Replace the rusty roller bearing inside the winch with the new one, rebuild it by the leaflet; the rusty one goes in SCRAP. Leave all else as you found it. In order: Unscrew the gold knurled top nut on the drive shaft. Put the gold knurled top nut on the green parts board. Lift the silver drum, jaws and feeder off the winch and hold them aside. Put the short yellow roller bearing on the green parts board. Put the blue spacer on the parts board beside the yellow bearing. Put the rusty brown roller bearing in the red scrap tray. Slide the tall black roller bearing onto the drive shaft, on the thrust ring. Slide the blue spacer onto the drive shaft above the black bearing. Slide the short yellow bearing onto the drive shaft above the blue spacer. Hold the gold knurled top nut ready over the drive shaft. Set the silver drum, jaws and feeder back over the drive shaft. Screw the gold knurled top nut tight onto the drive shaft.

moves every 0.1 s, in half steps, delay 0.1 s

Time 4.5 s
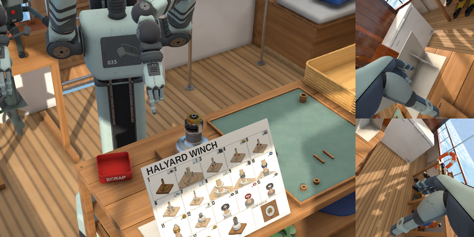C536 R375713581500600501519501402081t513490603i518589604m503589605r489590602e410659654 L481722570500600501482499598061t513510603i513411604m505463565r491466561e507667657

R516506500502498496500 L504500506500508500500t500499500r500500497
R536516496504498488500 L510504510500518500500t500496501i500503501
R564530492508496478500 L520508514500536500500t500493501i500507501
R588542488512494470500 L526510518500550500500t500491501i500510501
R604550486514492466500 L530512522500558502500t500489500i500511500
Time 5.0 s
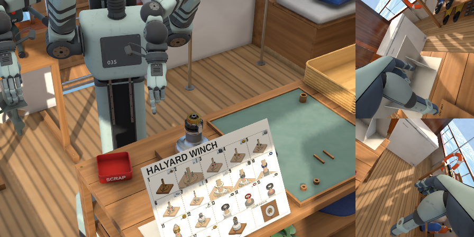C536 R385718580512599505521503402081t513490603i518589604m503589605r489590602e410659653 L483723572501600501501499600053t513506604i513416605m505463562r492466556e513666659

R610552484514492464500 L530514524500562502500t500495500i500506500
R610554484514492462500 L530514524500564500500t500495500i500505500
R608556484514490462500 L528512522500564500500t500496500i500505500
R606556484514490462500 L526512522500564500500t500490500i500510500m500500498r500500498
R608556484514492462500e478530446 L526512522500564500500t500499500i500501500m499500500r500500499
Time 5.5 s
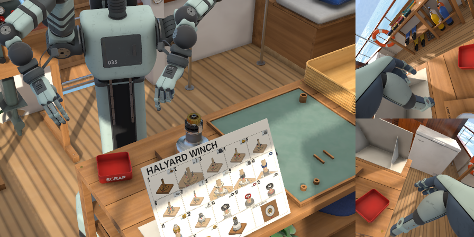C536 R416733575544587521531507405081t513490603i518589604m503589605r489590602e408663644 L491727577500600500557500582038t513496604i513427605m506463562r492466556e532671663

R608554484514492462500e482538440 L526510520500564500500t500501500
R608554484514492462500 L526510520500564500500m500500501r500500501
R608556484514492464500 L526512520500564500500t500501500
R610558486514492462500 L524510520500564500500
R610556488516492460500 L522510520500564500500
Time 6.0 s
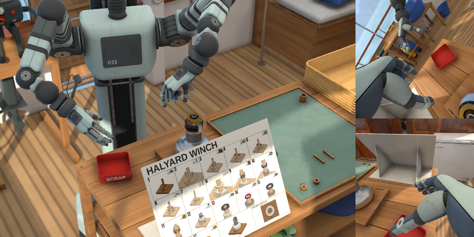C536 R448747570568563537541508409081t513490603i518589604m503589605r489590602e404675627 L499730582500600500594500534037t513495605i513427605m505463562r492466556e538676661

R610556494516492460500 L522510518500564500500
R612554506516492460500 L522510518502564500500
R610552520516492458500 L520510518502562498500
R606548536516492458500 L520508520500564498500
R594540544514494462500 L520508518500564500500
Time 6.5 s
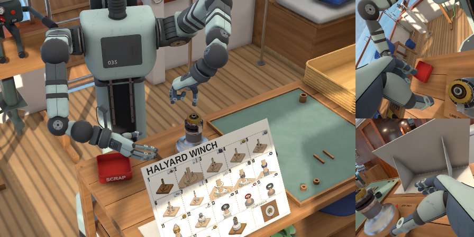C536 R479761572582527550551504414081t513490603i518589604m503589605r489590602e406701610 L505733586500600500597500475037t513495605i513427605m505463562r492466556e534680653

R568526540510494470500 L518508518500564500500
R540516528506496482500 L518508518500562498500
R518508516502498492500 L518508518500564498500
R504500508500500496500 L518508518502564500500e468516472
R498498502 L516508516502560500500e470512476
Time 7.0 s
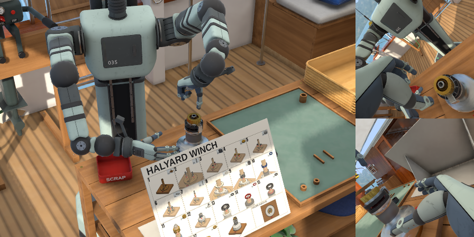C536 R492766579583507555555500416081t513490603i518589604m503589605r489590602e412719607 L511736591500600499564500423037t513495605i513427605m505463562r492466556e528684646

L514506514500554498500
L512506512500540498500
L508502508500524500500
L502500506500510500500
hold
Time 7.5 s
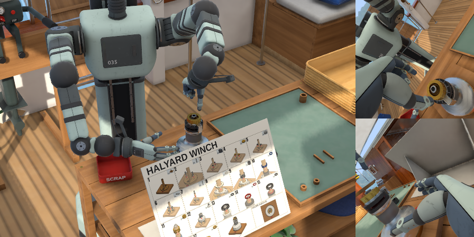C536 R492766579584507554555500416081t513490603i518589604m503589605r489590602e412719607 L514737593500600500531500405037t513495605i513427605m505463562r492466556e523684643

hold
L498500502500500500500
hold
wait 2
R498498504 L498498506
R498498506 L498496508
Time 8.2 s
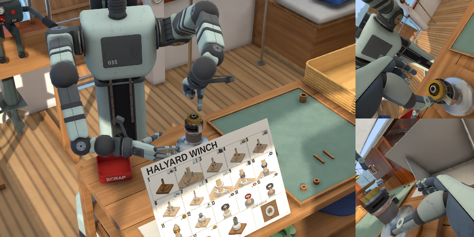C536 R492766579584507554555500416081t513490603i518589604m503589605r489590602e411719607 L514737593500600500531500405037t513495605i513427605m505463562r492466556e523684643

hold
R498498504
L498500502
hold
R504498506 L498502502500504500500
R516500514 L498508502500510500500
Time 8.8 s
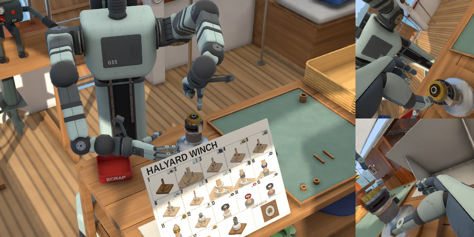C536 R492766579584507554555500416081t513490603i518589604m503589605r489590602e411719607 L514737593500600500531500405037t513495605i513427605m505463562r492466556e523684643

R536502526 L498518500500520500500
R558502540 L498530498500532500500
R568502546 L498540498500540498500
R562502544 L498546498500542498500
R548500534 L496540500498536500500
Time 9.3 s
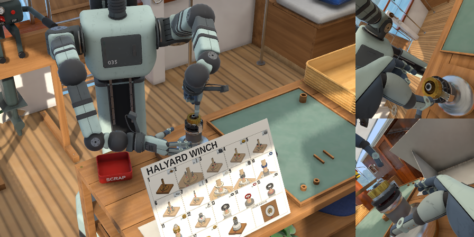C536 R504767587584507555555500416081t513490603i518589604m503589605r489590602e419718609 L513744593500600500508500400037t513495605i513427605m505463562r492466556e519687639

R536498526 L496528502500524500500
R522498518 L498516504500514500500
hold
hold
hold
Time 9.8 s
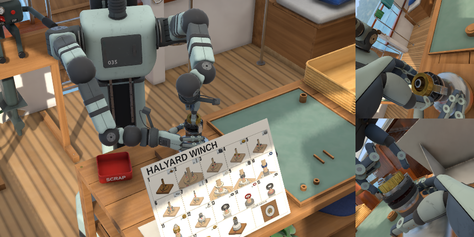C536 R513767592584507554555499416081t513490603i518589604m503589605r489590602e424718611 L513751592500600500488500401037t513495605i513427605m505463562r492466556e514689637

hold
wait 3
Rt500503501i500497501m500497500r500497500 L498500502500496500500t500496500i500504500
Rt500506501i500493501m500493500r500493500 L498500502500494500500t500493500i500508500
Rt500510501i500490501m500490500r500490500 L500500502500490500500t500490500i500511500
Rt500511500i500490500m500489500r500489500 L500498504500482500500t500490500i500505500
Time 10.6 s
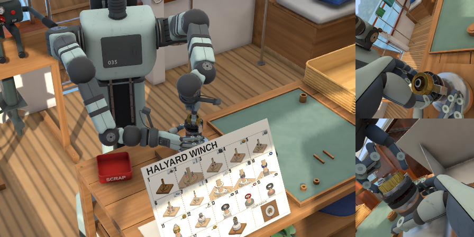C536 R512767592584507554555500416078t513494604i518584606m503585605r490585602e424718611 L513751592500600500491500400031t513491605i513432605m505463562r492466556e515689637

R498498502t500511500i500490500m500489500r500489500 L498498502500468500500t500494499i500508499m500500499r500500499
Rt500511500i500490500m500489500r500489500 L496500502498452500500t501483497i502520496m500500497r500500498
Rt500511500i500489500m500488500r500489500 L496500502498428500500t503471491i503533489r500500497
Rt500512500i500489500m500488500r500489500 L494498502498408500500t504469489i504536487m500500497
Rt500501500i500498500m500497500r500498500 L494498500500398502500t504465487i504539485m500500497r500500498
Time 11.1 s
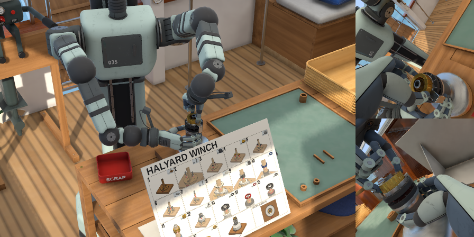C536 R513767592584507554555499416049t513508605i518569606m503569605r489570602e424718611 L514751593500600500538500407022t513484604i512435605m505463560r492466553e522689639

Rt501515498i500494499m500498499r500498500 L492498498500396502500r500500498
Rt502530494i500487498m500495498r500496499 L492498498498396500500m500500497r500500498
Rt503540488i499480496m500490497 L492498498498396500500t501468488i503537486r500500498
Rt503538489r500494499 L494500498498396500500t501469489i502535487m500500498r500500498
Rt503539488i499477495m500486497 L494500496500396500500t501470490i501532489m500500498r500500498e550480572
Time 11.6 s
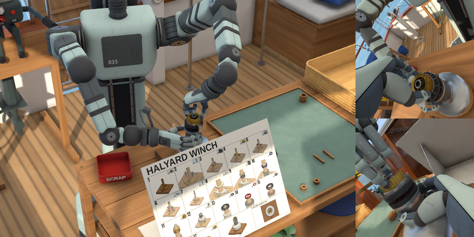C536 R513767592584507554555499416046t513511604i517568605m503569605r489570602e424718611 L514751593500600500598500478022t514484604i516436605m505463556r492466551e538682653

Rt503538488 L494500496500394500500t501472491i501530490m500500498r500499498
L496500496498396500500t501473492i499528491m500500498r500499498
L496500498498396500500t505472492m500499498
L496500498498396500500t506471491i496527490r500499499
L498500496500396500500t504472492i500526492
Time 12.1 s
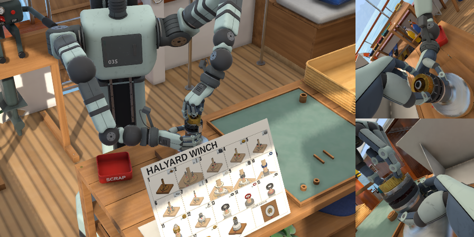C536 R512767592584507554555499416045t513511604i517568605m503569605r489570602e424718611 L513751593500600500573500568023t513486605i515437605m505463553r492465548e547677672

L500500496500396500500t502475493i502523493r500499499
R496500500 L502500498500394498500t500477494i503521494r500499499
L502500500500394498500t499479495i503519495
L502500500498396498500i502518496e404466462
L502500502498396498500t498479495i502520495
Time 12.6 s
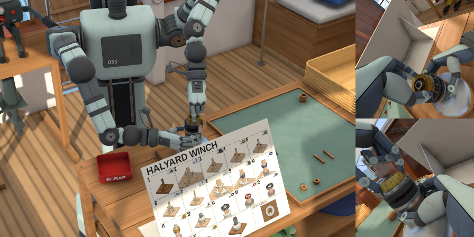C536 R512767592584507555555499416045t513511605i517568605m503569605r489569602e424718611 L513751592500600501484499599024t516486604i513437605m505462552r491464547e535666674

L502500502500396500500t498476494i502521494
L502500502500396500500t498474493i503524493
L502500502500396500500t499473492
L502498502500394500500t499472492i503525492
L502498504500396498500
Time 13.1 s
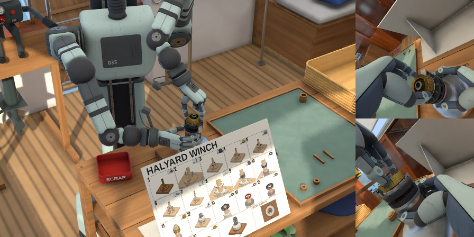C536 R512767592584507555555499416045t513511605i517568605m503569605r489569602e424718611 L513751592499600500410499543024t514486604i513437605m505462552r491464547e507665660

L500498504500404498500e424552438
L498498504500440500500t499474493i504524493
hold
Lt500476494
hold
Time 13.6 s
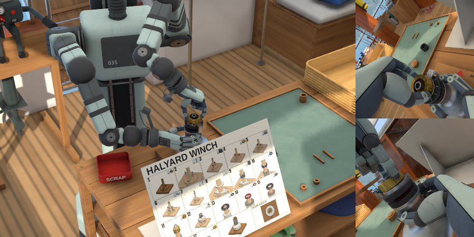C536 R512767592584507555555499416045t513510605i517568605m503569605r489569602e424718611 L513751592500600500401500487023t513485604i512437605m505462552r491464547e493673649

Rt501538487m501487497r501494500 L498498502500500500500
hold
hold
L498498504
L498498502500500500500
hold
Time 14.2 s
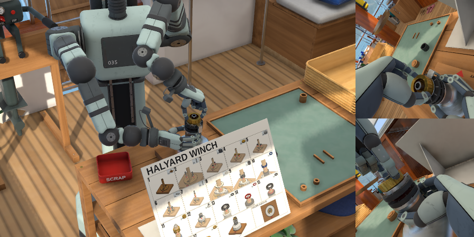C536 R512767592584507554555499416045t513511604i517568605m503569605r489569602e424718611 L513751592500600500401500486023t513485604i512437605m505462552r491464547e492674648

hold
hold
L498498504500502500500t500476494i503522494
L498498504500508500500t500488498i502511498
L496498506500514500500t499500500i500500501
R498498502 L496498506500522500500t500501500i500499500
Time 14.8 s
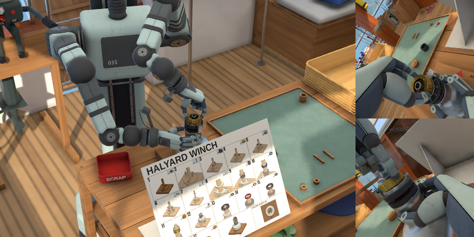C536 R512767592584507554555499416045t513511604i517568605m503569605r490569602e424718611 L513751592500600500401500488024t513486604i512437605m505462552r491464547e493673649

L498500504500534500500
R500500502 L500500504502564500500t499501500i500500499
L500500504502592500500t499501500
L500500502500604500500t499505500i500495500m500500501r500500501
L498500502498606502500t499508499i500491500m500501504r500501504
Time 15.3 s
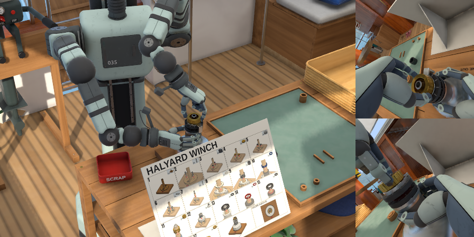C536 R512767592584507554555499416045t513511604i517568605m503569605r489569602e424718611 L513751592500600501407500536028t513488605i512434605m505462552r491464547e501666658

L498500502500606502500t499509499m500502506
L498500502500608500500t500504500i501496500m500502506r500501504
L498500502498608500500m500500505r500501505
L498498502500606500500t500498500m500499504
L500498502500606500500t500498500r500501504
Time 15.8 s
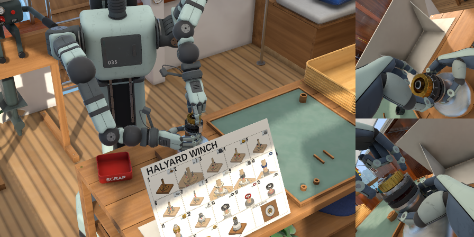C536 R513767592584507554555499416045t513511604i517568605m503569605r490569602e424718611 L513751592500600500481500598039t513497604i513426605m505464559r492465552e529664673

L500498500500608500500m500500502e580552504
L500500500500608500500
L500500500500608500500
L498498502498608500500
L498498502498608500500
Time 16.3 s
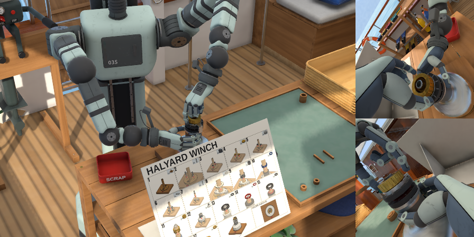C536 R513767592584507554555499416045t513511604i517568605m503569605r490569602e424718611 L513751592500600500572500569037t513495604i513426605m505464562r492466556e546675673

L498500502500606500500
L498500502500606498500
L498498502500606498500
L498498504502608498500
Rt500538488i500477495 L498500504502608498500
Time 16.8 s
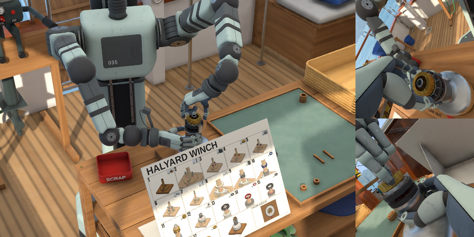C536 R513767592584507554555499416045t513511604i517568605m503569605r490569602e424718611 L513751592500600499597500475037t513495604i513426605m505464562r492466556e538682654

L498500502502606500500
L498498502502604500500
L500498504500606498500e434520458
L500498504500606498500
R498498504 L498498502500604498500e428502478
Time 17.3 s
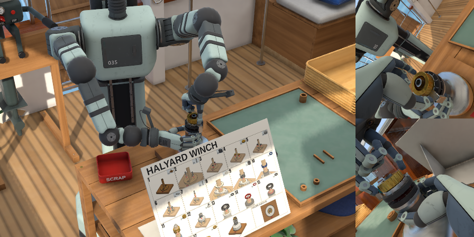C536 R513767592584507554555500416045t513511604i518568605m503569605r490569602e424718611 L513751592500600500530500404037t513495604i513426605m505464562r492466556e522689639

L498500502500604498500
L498498502500598500500e424492492
L498498504502562500500
hold
L500500504500502500500
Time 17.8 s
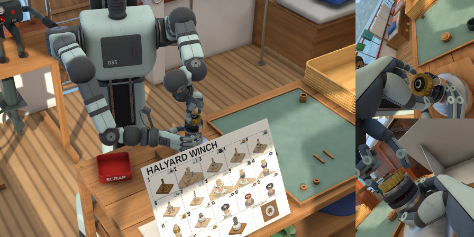C536 R512767592584507554555499416045t512511604i518568605m503569605r490570602e424717611 L513750592500600500446500416037t513495604i513426605m505464562r492466556e504687637

hold
hold
L498500502500496500500t500498500i500503500
L500500502500492500500t500495500i500506500
L500500502500488500500t500492500i500509500
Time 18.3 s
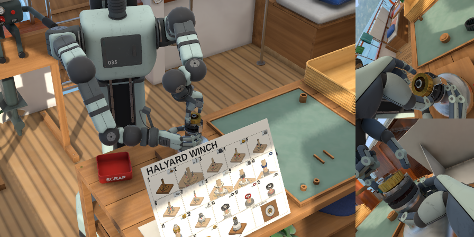C536 R513767592584507554555500416045t512511604i518568605m503569605r490570602e424717611 L513751592500600500446500416037t513495604i513427605m505464562r492466556e504687636

L500498504498484500500t500489500i500511500
L500498504498470500500t500491500i500502500
L498500502500452500500i500508499m500500499r500500499
L498500502500426500500t502482496i502522495m500500498r500500498
L498500504500406500500t503470490i504535488m500500497
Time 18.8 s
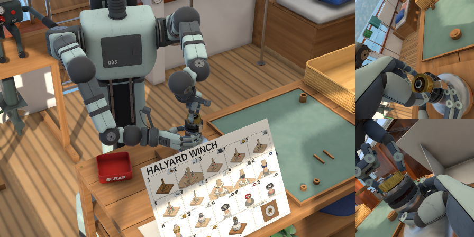C536 R513767592584507554555500416045t512511604i518568605m503569605r490570602e424717611 L513751592500600500469500405025t513485604i513433605m505464562r492466556e509688637

L496500502498398502500t503468489i504536487r500500497
Rt502538488r500493499 L496500502498396502500t502465487i505539485m500500497
L494500500498396500500r500500498
L494500500500396500500m500500497r500500498
L494500498500396502500t501467487i504536486r500500498
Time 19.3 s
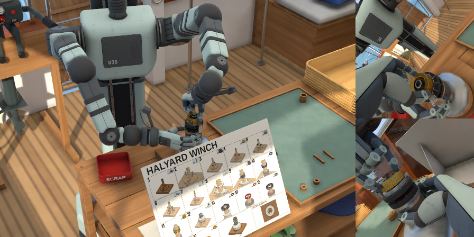C536 R513767592584507554555500416045t512511604i518568605m503569605r489570602e424717611 L514750593500600500559500419022t514483604i514435605m505463558r492466552e527686643

L494500498498396500500t501469489i503534488m500500497r500500498
L494500498498396500500t500471490i503532489r500500498
L494502496498396500500t500472491i503530490m500500498r500499498
L496502496498394500500t500473492i503529491m500499498e552490572
L496502496498394500500t499474493i503526493r500499498
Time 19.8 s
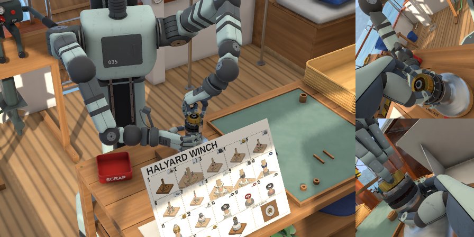C536 R513767592584507554555499416045t512511604i518568605m503569605r489570602e424718611 L513750593500600501600500503023t515485604i513436605m505463555r492466549e543680660

R498500500 L496502496498396500500t499475493i501525493r500499499
L496502496500394500500i500524493r500499499
L498502496500394500500t500475493i501523493r500499499
L500502498498394500500
L500502498498394500500
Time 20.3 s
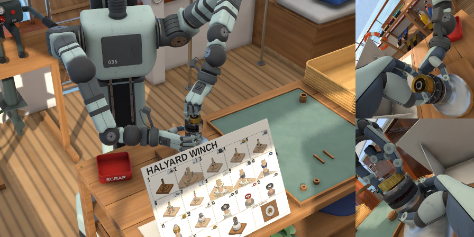C536 R513767592584507554555499416045t512511604i518568605m503569605r489570602e424718611 L513750593500600501552499585024t513486604i514438605m505462553r492464547e548676675

L502502498500394500500t502472492i503524493
L504502500500394498500e406460458
L504502500500394498500t501473493
L502502502500394498500t501472492
L502500502500394498500
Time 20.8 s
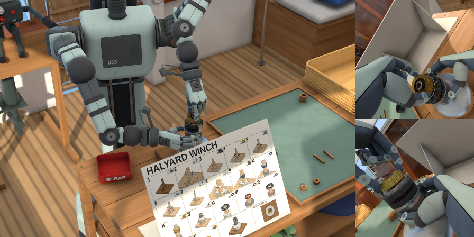C536 R513767592584507555555499416045t512511604i518568605m503569605r489570602e424718611 L513750592499600500458499591024t513486604i514437605m505462553r492464547e527665669

Rt503538488 L502500502500394498500i502525492
L502500502500394498500
L502500504500394500500e408542436
L502500506500404500500e406544448
L498500504500442500500
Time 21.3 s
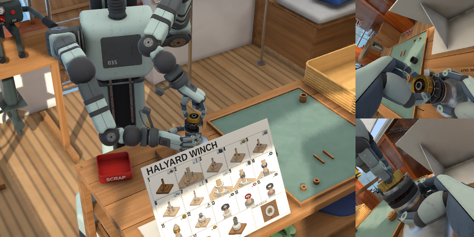C536 R513767592584507555555499416045t513511604i518568605m503569605r489569602e424718611 L513750592500600500401500514024t512486604i513437605m505462553r492464547e500669653

L498500504500480500500t503473493
hold
hold
L498500504500506500500t502480495i502519495
L498500504500512500500t500493499i501507499
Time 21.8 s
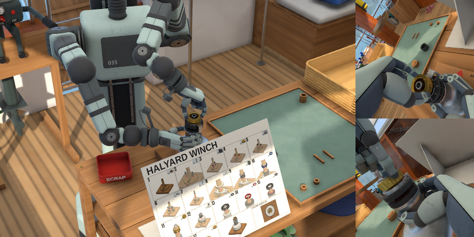C536 R513767592584507554555499416045t513511604i518568605m503569605r489569602e424718611 L513750592500600500401500487023t513485604i513437605m505462553r492464547e492673649

L498500504500522500500t499500500i501500500
L498500504500536500500t499501500i500499500
L500500502502564500500
L500500502502592500500t499501500
L500500504500604500500t498502500i500498500
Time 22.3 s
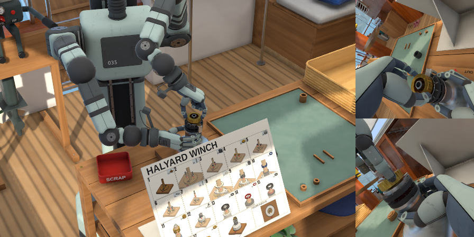C536 R513767592584507555555499416045t513511604i518568605m503569605r489569602e424718611 L513750592500600500402500517027t514488604i513434605m505462553r492464547e497668655

L500498504498608500500t498507500i500494500m500501503r500501502
L500498502498608502500t499510499i500491500m500500505r500501504
L498500502500608502500t500507500i500494500m500500505r500500505
L498500502500608500500t501502500m500500505r500501505
L498498502498608500500m500500504r500501504
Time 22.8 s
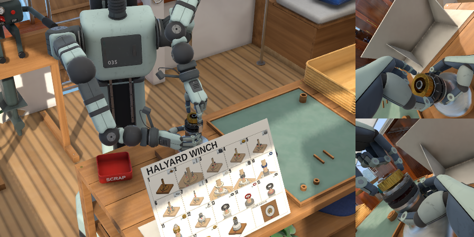C536 R513767592584507554555499416045t513511604i518568605m503569605r489569602e424718611 L513750592500600501461499592039t512496604i513427605m505463557r492465550e522662671

L498498500498606500500m500501504r500501504
L498498500500606500500t500499500m500500502
L498500502500608500500
L498498502498608500500
L498498502498608500500
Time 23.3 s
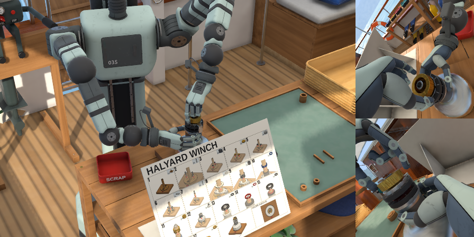C536 R513767592584507554555499416045t513511604i518568605m503569605r489569602e424718611 L513750592500600500557500582038t513495604i513426605m505463562r492466555e544672675

L498498502500606500500
L498500502500606498500
L498500502500606498500
L498498502500606500500
L498498504502606500500
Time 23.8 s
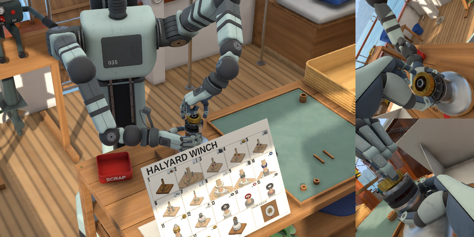C536 R513767592584507554555499416045t513511604i518568605m503569605r489569602e424718611 L513750592500600499600500495038t513495604i513426605m505463562r492466555e540680658

L498500504502606498500
L498500502500606498500
L498498502500606498500
L498498504502606498500e434522456
L498498504502606498500
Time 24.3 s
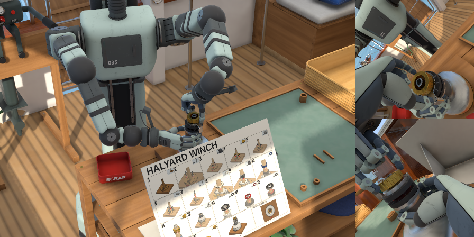C536 R513767592584507554555499416045t513511604i518568605m503569605r489569602e424718611 L513750592500600499548499412038t513495604i513426605m505463562r492466555e527689641

L498498504500606498500e426498480
L498500502500606498500e418490488
L498498502500596500500e422490494
L498496504500560500500
hold
